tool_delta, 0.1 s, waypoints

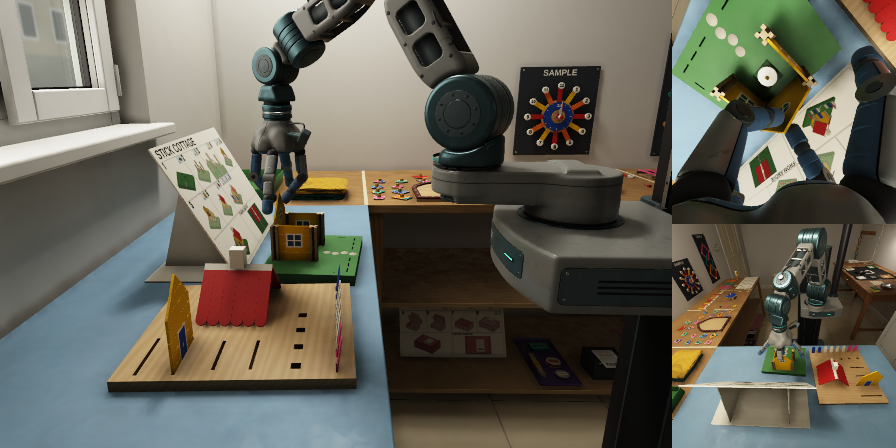R -124 234 990, -3 100 1, -99 -3 12, 8, tips 0 -13 156, 100 0 154, 0 14 157, -110 0 150. Base. Camera 382, 0 29 96, 100 1 0

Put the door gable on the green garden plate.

R500500499500500500501t500499501i514500492m500500500r495500496 B500500501
